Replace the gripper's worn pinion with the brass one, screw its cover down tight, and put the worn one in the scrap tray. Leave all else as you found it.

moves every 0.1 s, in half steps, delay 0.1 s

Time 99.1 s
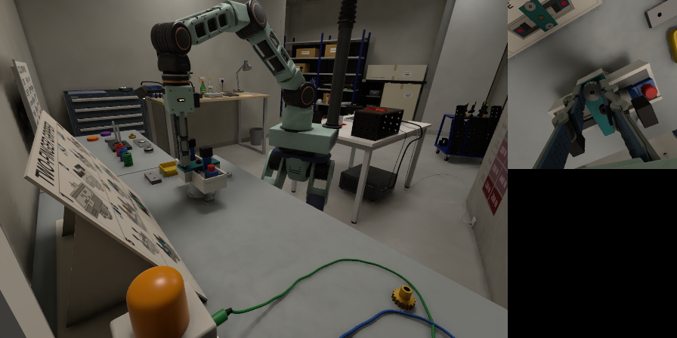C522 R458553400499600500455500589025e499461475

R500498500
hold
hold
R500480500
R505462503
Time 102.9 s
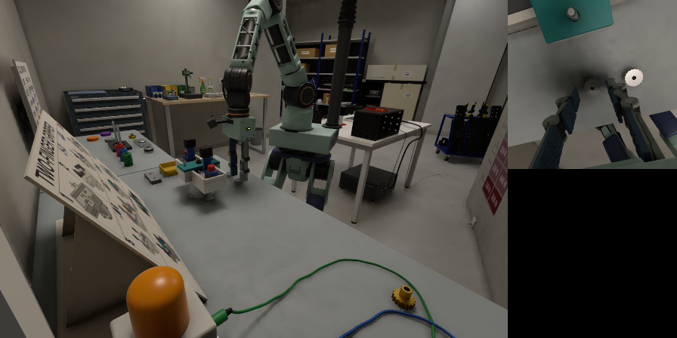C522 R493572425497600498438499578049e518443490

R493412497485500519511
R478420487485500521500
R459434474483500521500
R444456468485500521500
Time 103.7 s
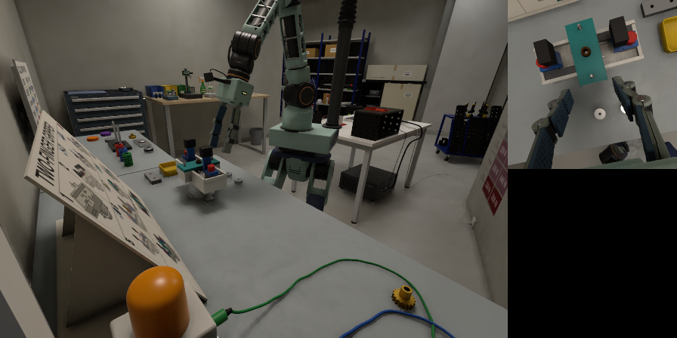C522 R479549417472594478438500578064e532436499

R493498495
hold
hold
R491510495500500500503
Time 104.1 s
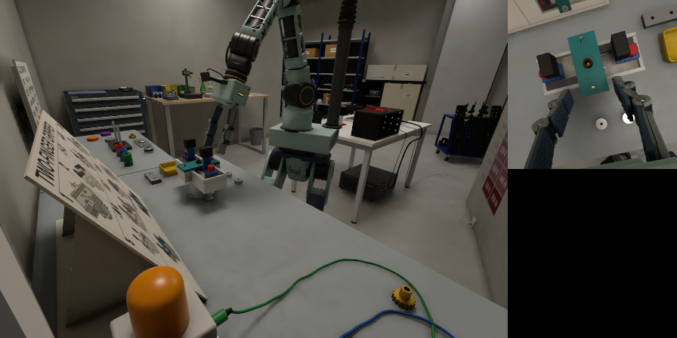C522 R477549415470592476438500578064e531436498

R484520490
R484526490500500500497
R493524495
R498520498
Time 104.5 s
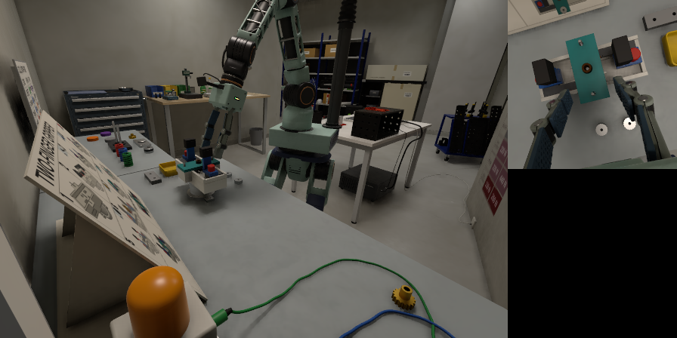C522 R474552414470592476438500578064e527438495

R498518500
R500512500
hold
hold
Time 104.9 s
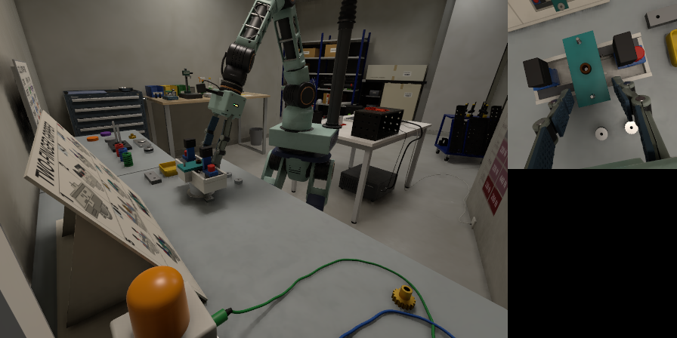C522 R474556413470592476438500578062e526439494

R500500500500500500460
R500500498500500500460
R500500498500500500460
R500500500500500500460
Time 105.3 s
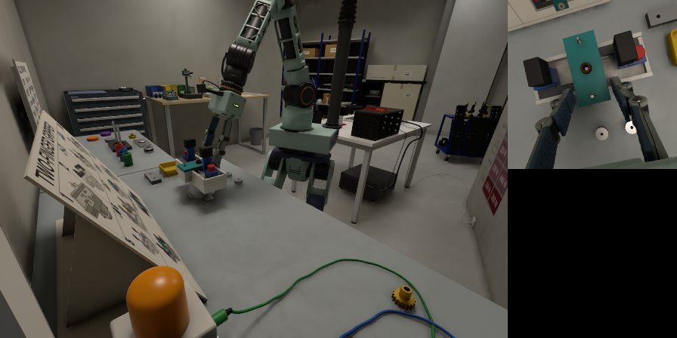C522 R474556413469592476438500578052e526439494

R500500502500500500490
R500500500500500500490
R500500500500500500490
hold
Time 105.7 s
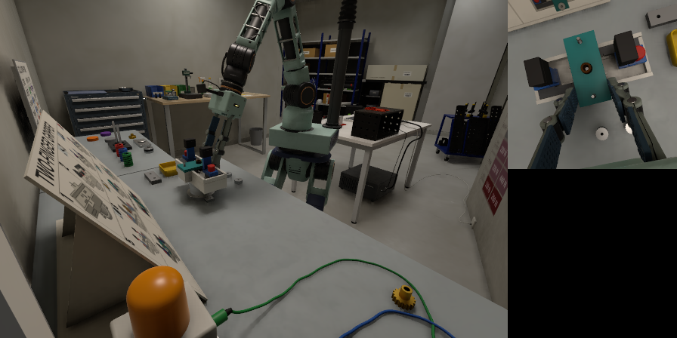C522 R474556413469592476438500578048e526439494

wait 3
R500484500
R500468500
R505462503
R512468510
R534482523
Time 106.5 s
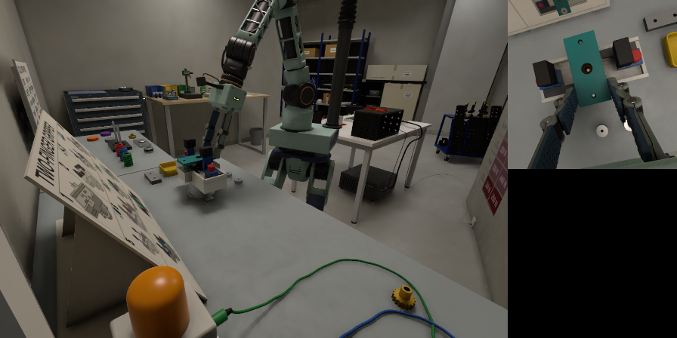C522 R475550414470592476438500578048e530437497

R554494536
R572500543
R584500541
R594500519
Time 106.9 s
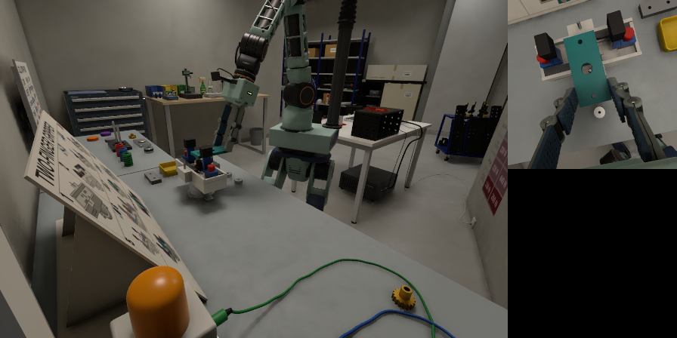C522 R488549422469592476438500578048e544433504

R593502487
R578520457
R558540442
R535568454
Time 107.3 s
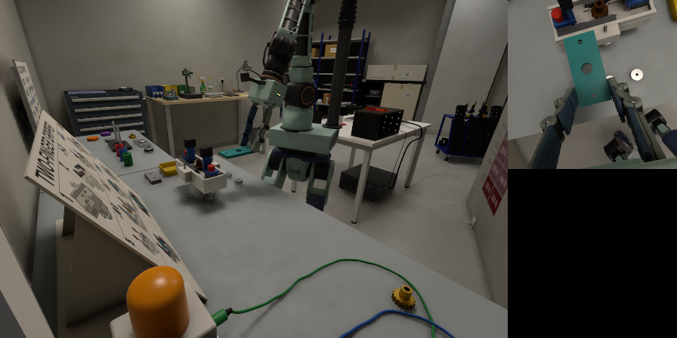C522 R506551418469592476438499578048e543434500

R518590475
R507592491
R502584498
R500566502
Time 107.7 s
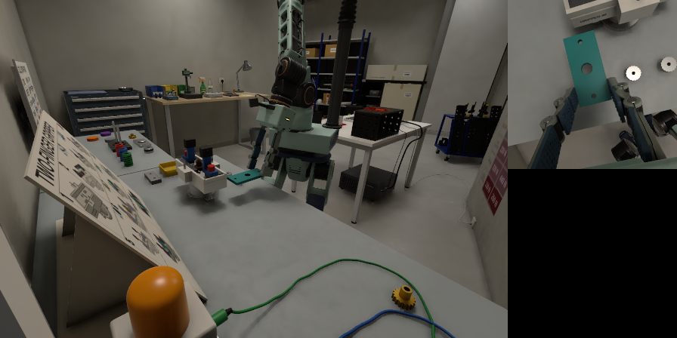C522 R509570412470592477438499578048e532439485

R500546502
R500530502
R500520502
hold
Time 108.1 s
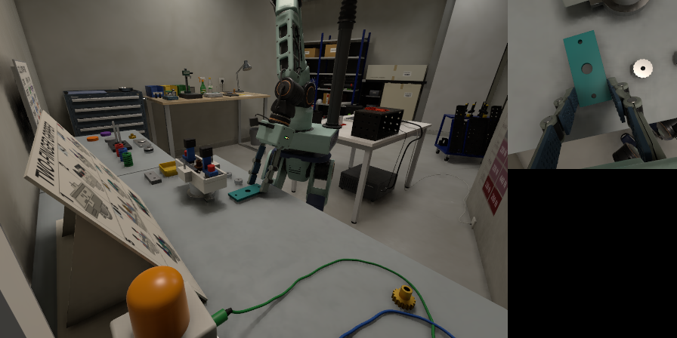C522 R509579413470592476438500578048e531442480

hold
hold
R500500500
hold
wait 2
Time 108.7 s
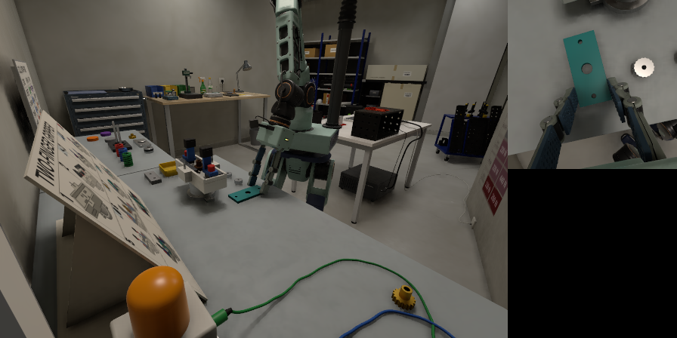C522 R510579413470592476438500578048e531442479

R500500500500500500515
R500500500500500500513
hold
hold
R500494500
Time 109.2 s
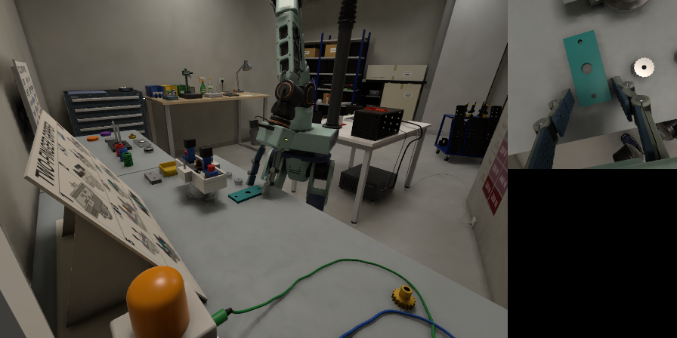C522 R510579413470592476438500578061e531442479

R500476502
R500454502500500500489
R500432502
R498416500500500500481
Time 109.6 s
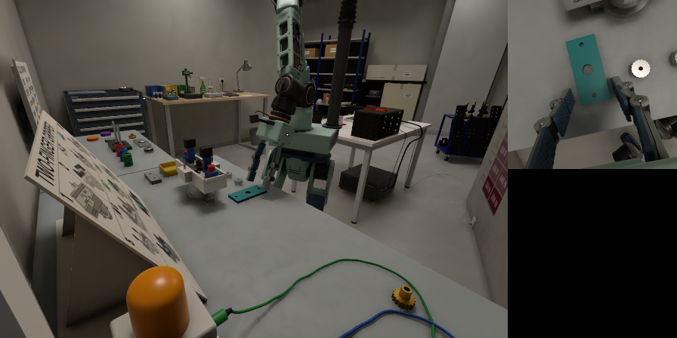C522 R510574413470592476438500578056e532440484

R494408501
R483414505500500500485
R455428511
R430448517
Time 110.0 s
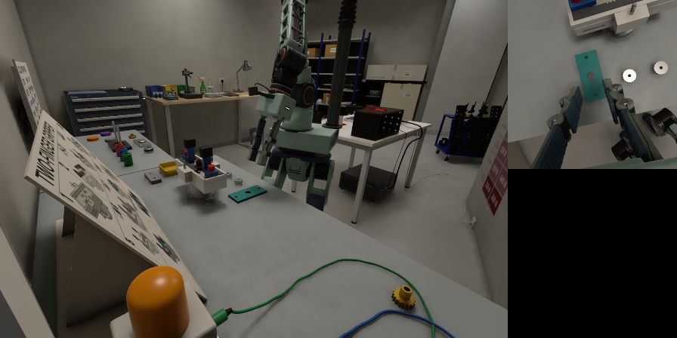C522 R507553414469592476438500578030e542434500

R414474520
R407492515
R403500501
R409502486
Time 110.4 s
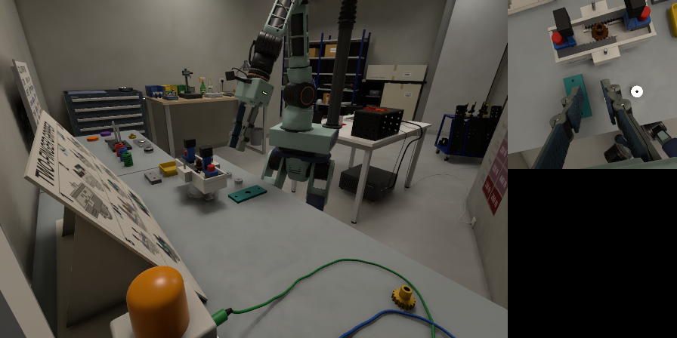C522 R488548417470592476438500578030e536435500

R421502476498500502500
R434502470
R453500473
R475500480
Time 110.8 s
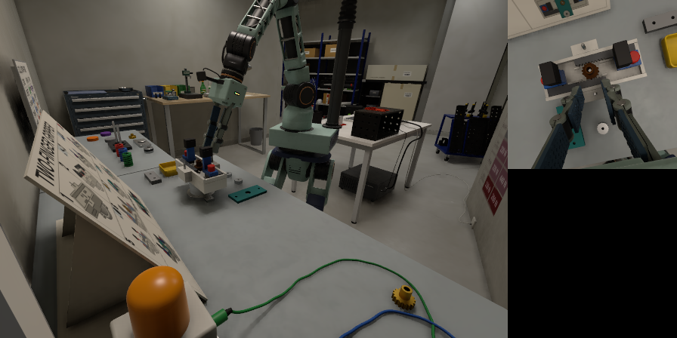C522 R472549412470592476438500578030e526438496

R490498489
R497500496
hold
hold
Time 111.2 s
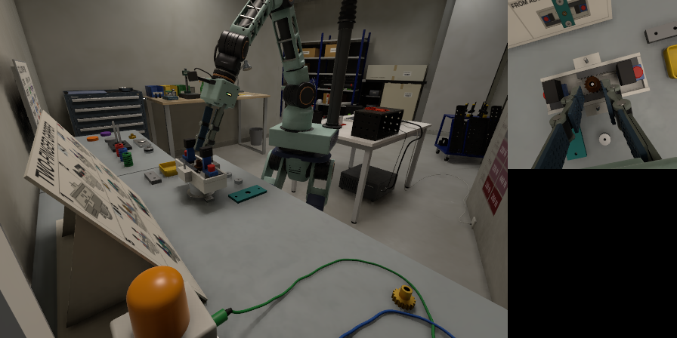C522 R470549410469592475438500578030e524439495

R493512493500500502503
R486524488
R486528488500502500500
R493524493500500500495
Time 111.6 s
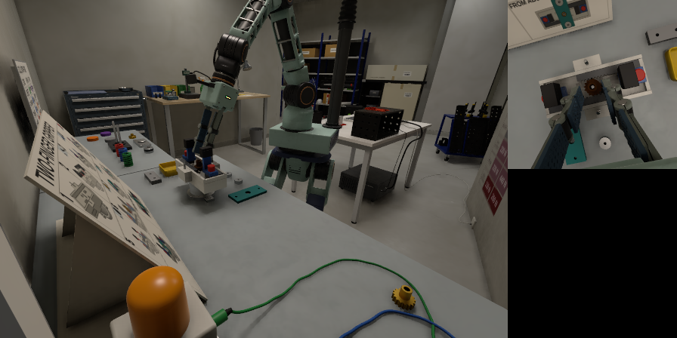C522 R468552408469592476438499578033e521441492

R495522497500500500500
R498522500
R500512500
hold
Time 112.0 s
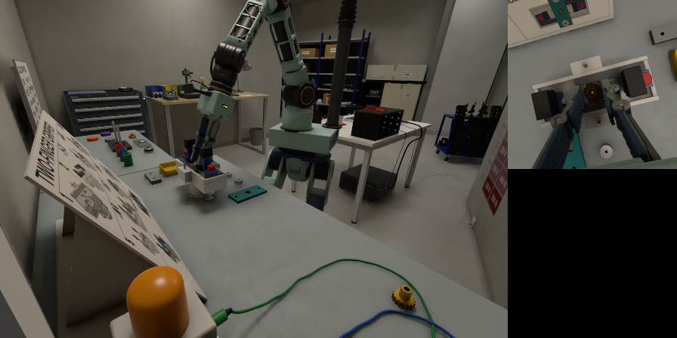C522 R467557407469592476438500578028e519442490

R500500500
R500502500500500500472
hold
R500500500
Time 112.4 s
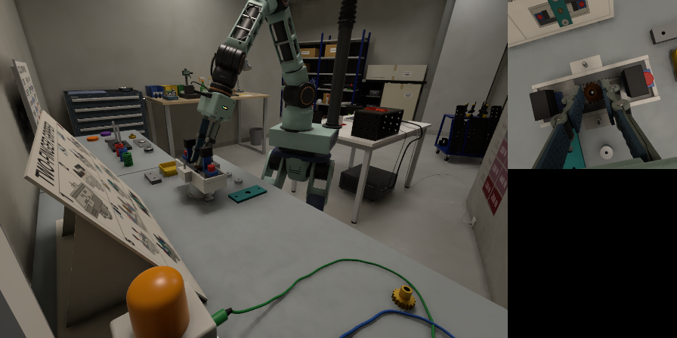C522 R467557407469592476438500578027e519442490

hold
hold
hold
hold
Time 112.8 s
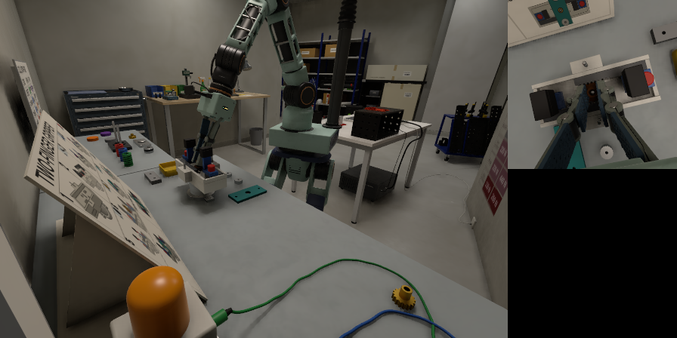C522 R467557407469592476438500578015e519442490

hold
R500482500
R500466500
R500454500
R498446500500502500500
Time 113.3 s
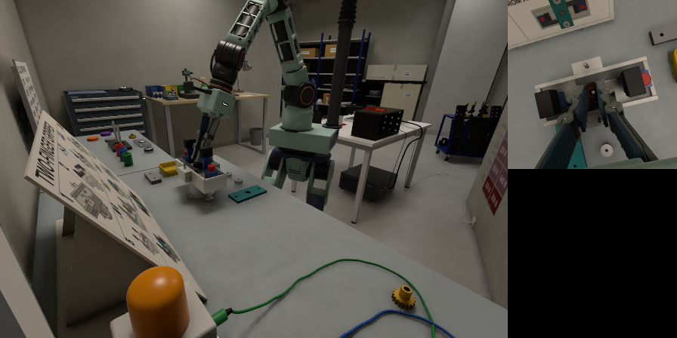C522 R467552407469592476438500578015e521441492

R498428502500504500500
R493414507500504500500
R477424532500504500500
R456444556500506500500
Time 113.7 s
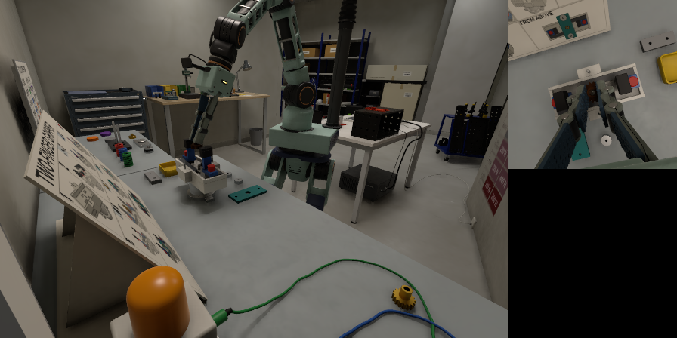C522 R466536409468592476440500580015e527437498

R443480572500506500500
R437510577500506500500
R437536577500506500500
R441550576500506500500
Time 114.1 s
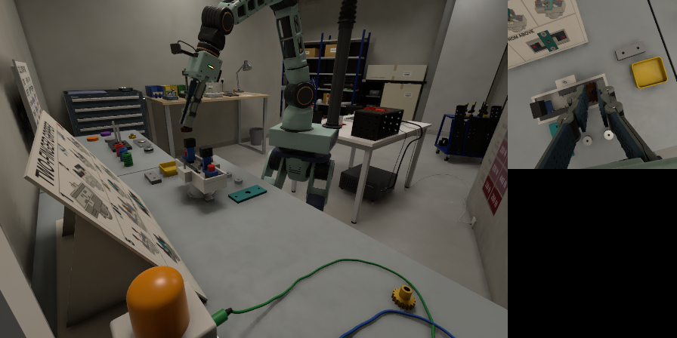C522 R453534424467592478444500583015e528436503

R446562569500506500500
R450566565
R451570562500504502500
R453572560500506502500
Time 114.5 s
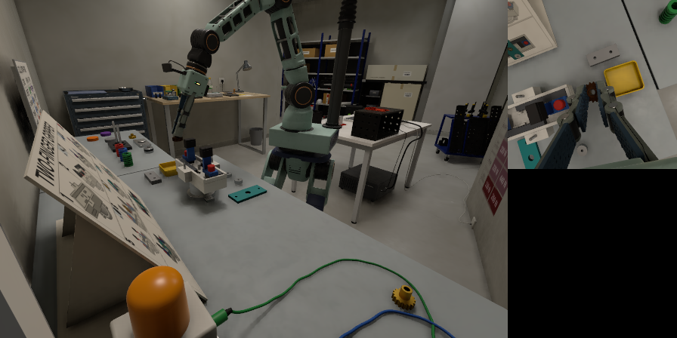C522 R441547439467592478446500584015e520439506

R459574549e445524511
R467572536502504500500e443528511
R478560518e455524499
R490544504
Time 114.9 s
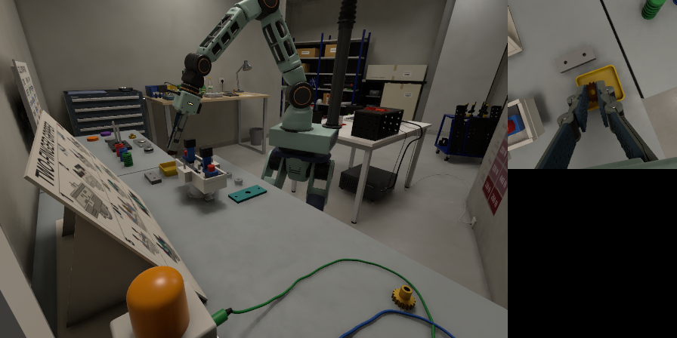C522 R433563449466592480449500586015e508444507

R498522498
hold
hold
hold
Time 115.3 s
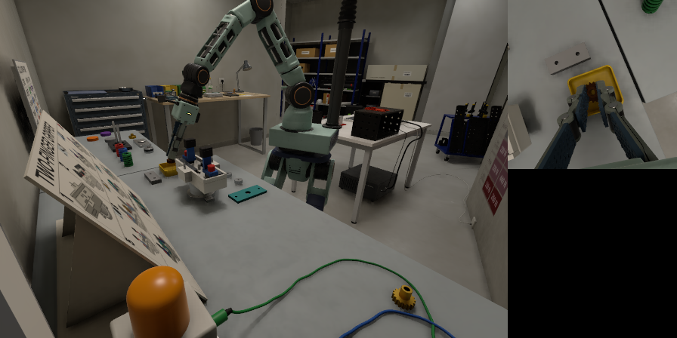C522 R432567448466592480449500586015e507445506

hold
R502516500
R504532501498500500500
R502536500
R500528500
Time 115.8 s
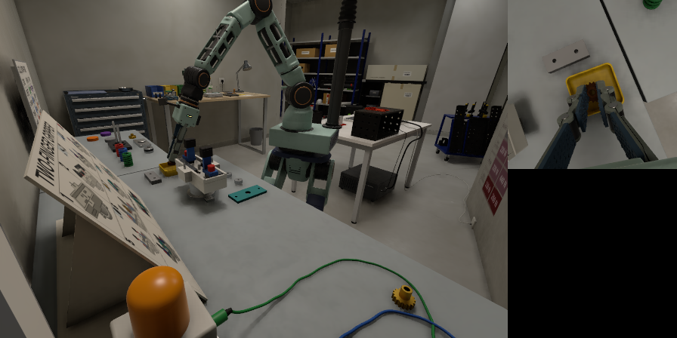C522 R433572449466592480449500586015e504447504

R500522500
R500516500
R502508500
hold
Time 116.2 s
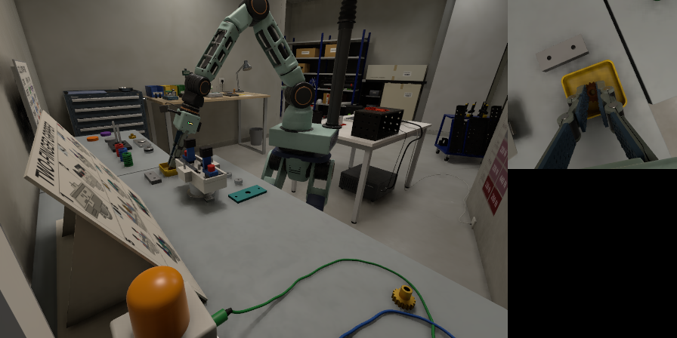C522 R432576448466592479449500586015e503448502

hold
R500502500500500500514
R500502500500500500513
hold
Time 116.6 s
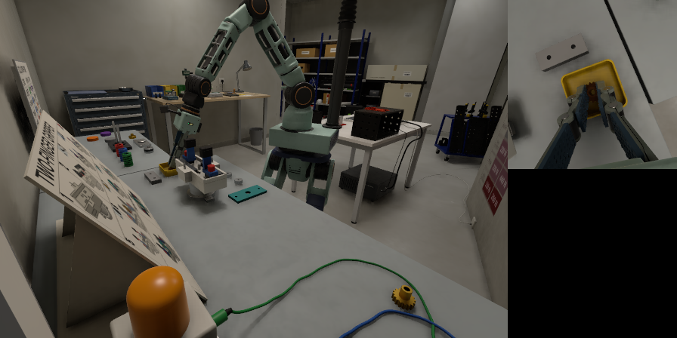C522 R433576448465591479449500586018e503448502

hold
R500496500
R500478502
R505456503500500500512
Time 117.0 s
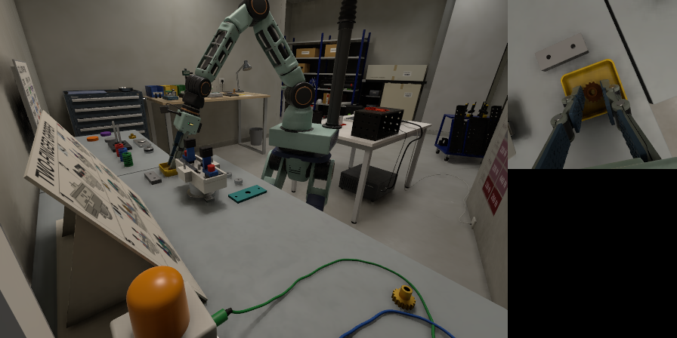C522 R433576448465592479449500586028e504448503

R521452515500498500500
R541460530500496500500
R562478547500492500500e547472555
R578492557500486498500e547474565
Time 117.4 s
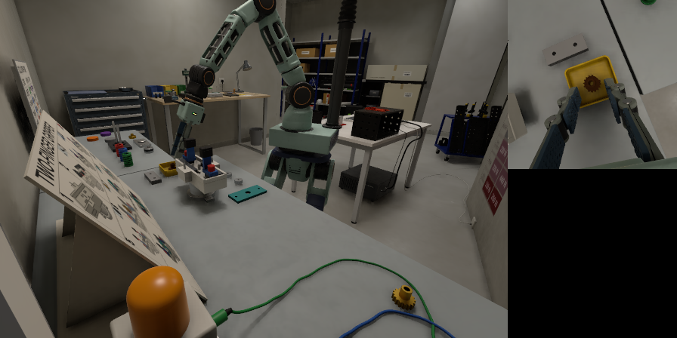C522 R439566453465591479447500585040e513441512

R591500550500486498500e553476556
R599502527500486500500e557480542
R598502491500484500500e548486519
R593502459500484498500e538488494
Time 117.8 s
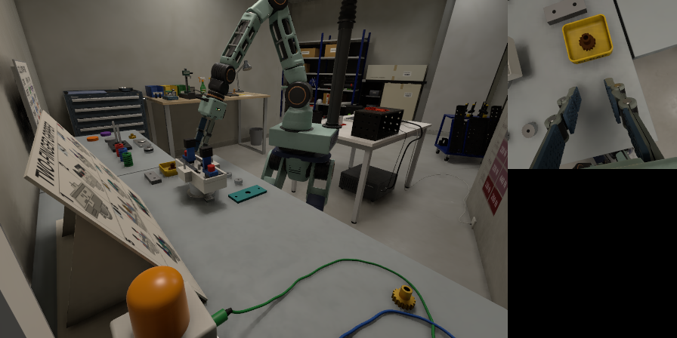C522 R459566462467591475439499579040e526437520

R584502432500486498500e526490472
R572502420500486498500e514496461
R567502412498486498500e506498459
R565502411498488498500e500502460
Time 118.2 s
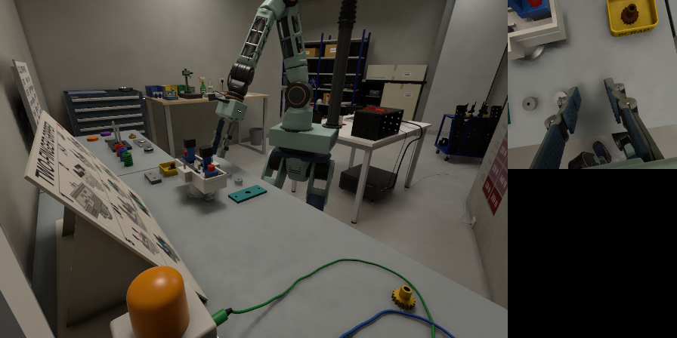C522 R476566447470591472430500572040e531435512

R565502411500488500500e494504460
R565502411500488500500e489506459
R563500413498488498500e489506457
R565502413498488498500e487510456
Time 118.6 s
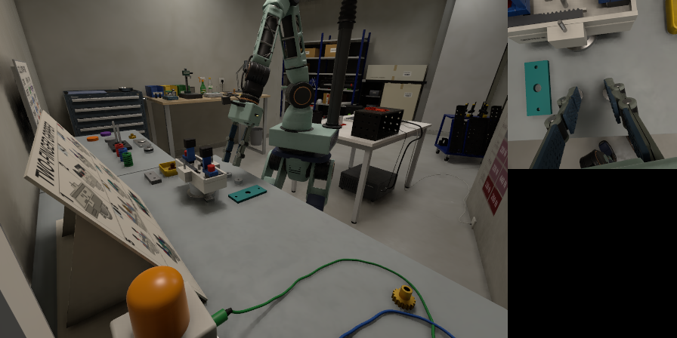C522 R491566428473591469425500566040e530436502

R565500411498488500500e483514454
R563500411498488500500
R563500413498488500500
R565500413498488500500
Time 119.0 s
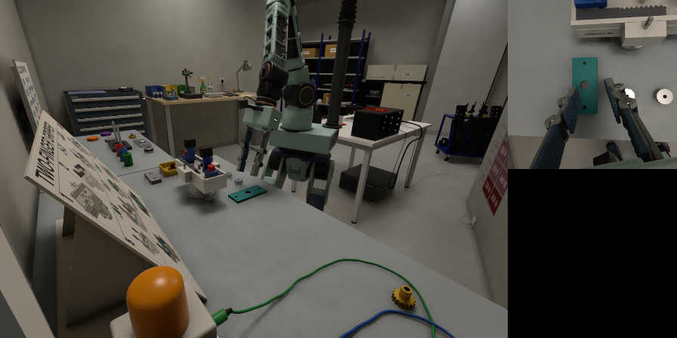C522 R505566409475591466419500559040e525439491

R565500413498488500500
R563500411500486500500
R563500411500488500500
R565500413498488500500
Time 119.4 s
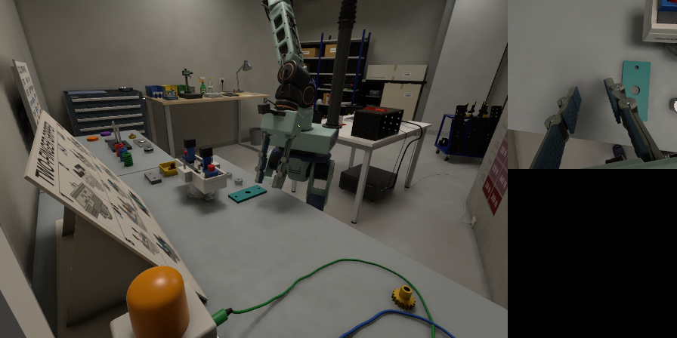C522 R519566390478591464414499551040e522446478

R567500412496488501500
R565500413498488498500
R563500413498488498500
R563498411498488500500
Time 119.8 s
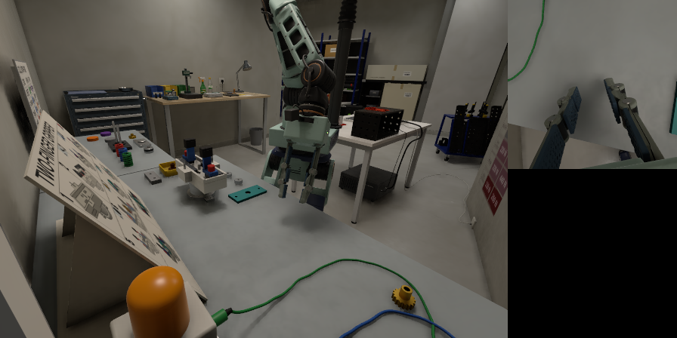C522 R532566373481591462411500545040e522452467

R565498413498488500500
R565500413498488500500
R565500413496486501500
R565500411496486501500e525558439
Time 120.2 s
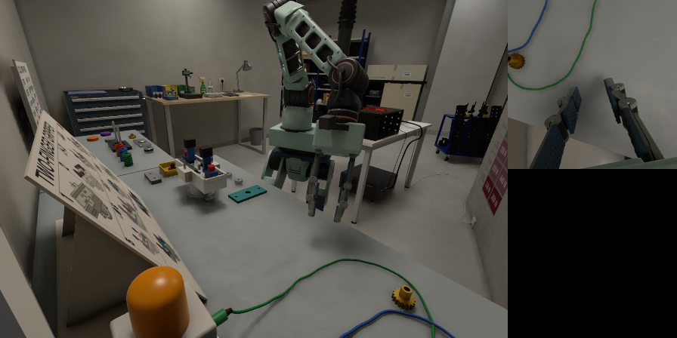C522 R548566352485591461407500536040e526465449

R565500411496488501500e531564440
R565502411498488500500
R562504417498486500500
R555504426496486501500
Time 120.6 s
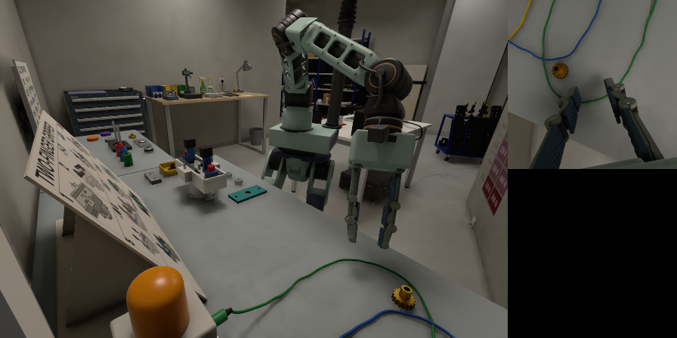C522 R560567335488591459404499528040e532477439

R542510445
R527512463496496501500
R511508482
R501502494
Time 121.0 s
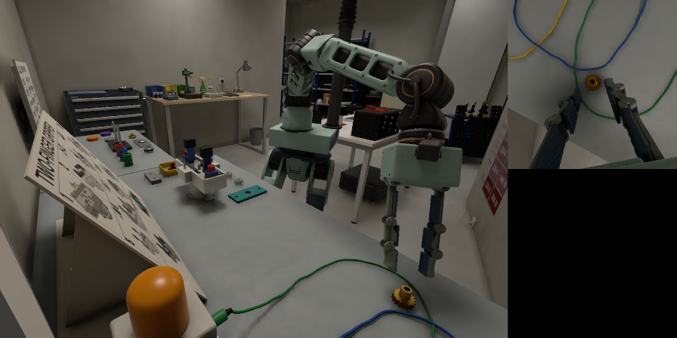C522 R570569322490590458402499521040e542489431

hold
hold
hold
R495508493500500500491
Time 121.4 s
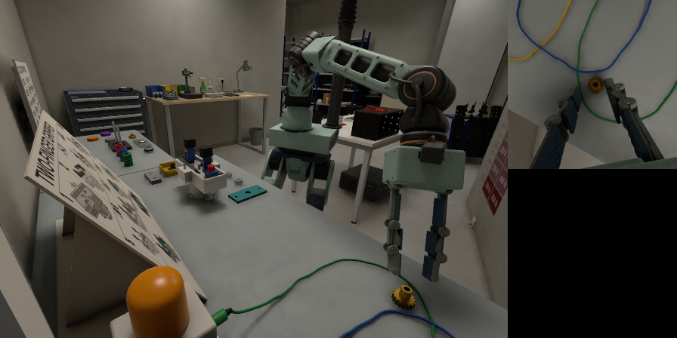C522 R570569322490590457402499521040e542489431

R490520485500500500488
R490526485
R494524491
R497522494
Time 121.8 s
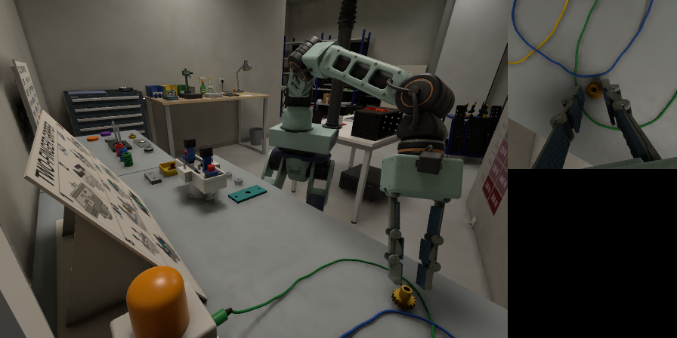C522 R568573320490590457402499521028e543493429

R500522498
R500514498
R500504500
hold
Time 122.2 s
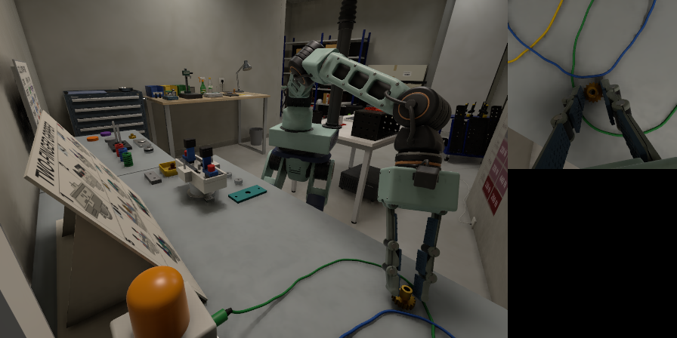C522 R568577319490590457402499521028e543495429

hold
hold
R500498500500500498472
hold
